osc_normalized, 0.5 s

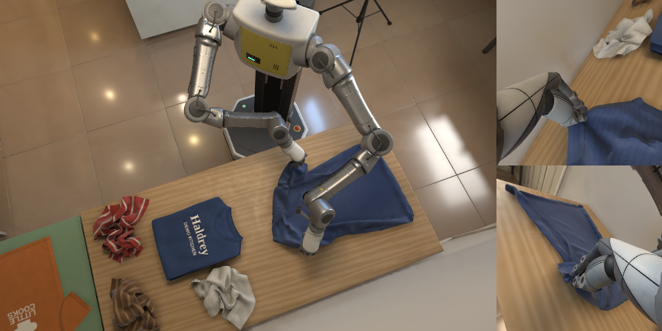R 377 289 893, 1 1 -100, 23 97 1, 0, tips 17 40 136, 25 56 136, 7 56 136, -11 51 132. L 724 469 907, 0 0 -100, -98 -17 0, 0, tips 17 -40 136, 24 -54 136, 6 -53 136, -11 -52 132. Base. Camera 993 332 2459, -30 -14 -94, -42 91 0

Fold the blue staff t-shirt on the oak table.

[-0.135, -0.371, 0.345, -0.003, 0.002, 0.235, 1.00, 0.000, 0.000, 0.000, 0.000, 0.000, 0.000, 0.000, 0.000, 0.000, 0.000, 0.000, 0.000, 0.133, 0.095, 0.404, 0.002, 0.008, 0.086, 0.99, 0.000, 0.000, 0.000, 0.000, 0.000, 0.000, 0.000, 0.000, 0.000, 0.000, 0.000, 0.000, 0.000, 0.000, 0.000]
